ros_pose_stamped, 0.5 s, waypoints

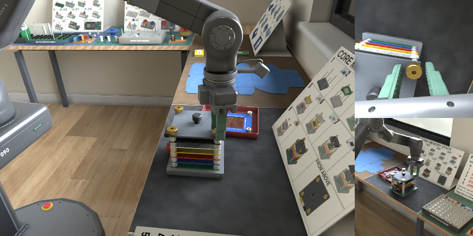R 713 45 879, 0 0 -100, 38 -92 0, 35. Base. Camera 789 -516 1241, -26 83 -50, 96 27 -4
pose: {position: {x: 0.7127, y: 0.0453, z: 0.8792}, orientation: {x: -0.981, y: -0.194, z: 0.001, w: 0.001}}
gripper: {position: 0.0354}
base: {forward: 0.0000, left: 0.0000, turn_left: 0.000}

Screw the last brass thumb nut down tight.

pose: {position: {x: 0.6989, y: 0.0476, z: 0.9272}, orientation: {x: -0.960, y: -0.281, z: 0.002, w: 0.001}}
gripper: {position: 0.0984}
